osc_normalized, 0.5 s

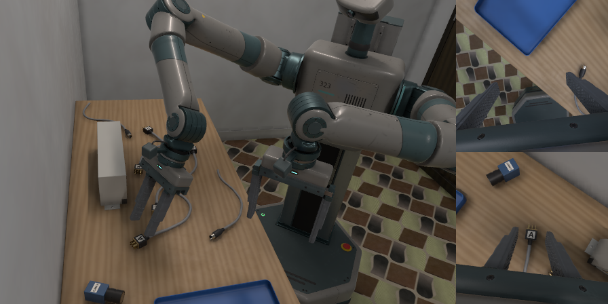R 737 -313 66, 39 -17 -91, -40 -92 0, 52. L 669 -10 163, 0 0 -100, 0 -100 0, 128. Camera 1287 68 728, -78 -28 -55, -41 91 12

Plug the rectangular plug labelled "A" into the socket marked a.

[0.004, -0.002, -0.248, 0.013, -0.004, -0.031, 0.19, 0.000, 0.000, 0.000, 0.000, 0.000, 0.000, -1.00]
